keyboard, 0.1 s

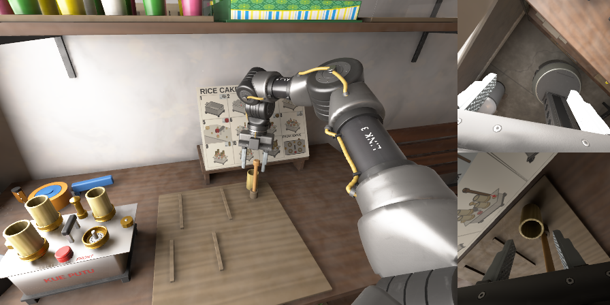R 87 430 606, -5 98 -17, 96 0 -30, 58. L -502 260 -57, 0 100 0, 76 0 65, 110. Base. Head -34 32. Camera 541, 0 53 85, 100 0 0

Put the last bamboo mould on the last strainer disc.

-
